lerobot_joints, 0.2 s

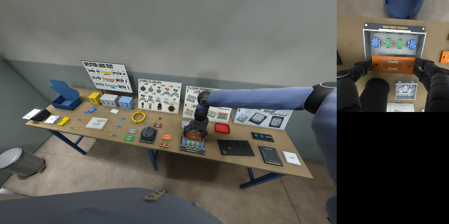R joints 85 23 -110 108 -71 -10 78, 631 -23 78, -1 0 -100, -12 99 0, 111, tips 0 -67 177, 15 66 178, -15 67 178. Torso joints 885. Base. Camera 133 21 849, 64 22 -74, 32 -95 0
{"j1.pos": 85.3, "j2.pos": 22.7, "j3.pos": -109.9, "j4.pos": 108.4, "j5.pos": -71.0, "j6.pos": -10.4, "j7.pos": 77.5, "grip.pos": 73, "thumb_x.pos": 0.0, "thumb_y.pos": -67.0, "thumb_z.pos": 177.1, "index_x.pos": 15.2, "index_y.pos": 66.4, "index_z.pos": 178.5, "middle_x.pos": -15.2, "middle_y.pos": 66.6, "middle_z.pos": 178.0, "t1.pos": 884.6, "forward.pos": 0.0, "left.pos": 0.0, "turn_left.pos": 0.0}

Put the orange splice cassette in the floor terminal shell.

{"j1.pos": 84.8, "j2.pos": 22.6, "j3.pos": -109.9, "j4.pos": 107.8, "j5.pos": -71.0, "j6.pos": -10.1, "j7.pos": 77.5, "grip.pos": 62, "thumb_x.pos": 0.0, "thumb_y.pos": -62.0, "thumb_z.pos": 176.1, "index_x.pos": 15.2, "index_y.pos": 62.4, "index_z.pos": 177.5, "middle_x.pos": -15.2, "middle_y.pos": 61.6, "middle_z.pos": 178.0, "t1.pos": 884.6, "forward.pos": 0.0, "left.pos": 0.0, "turn_left.pos": 0.0}
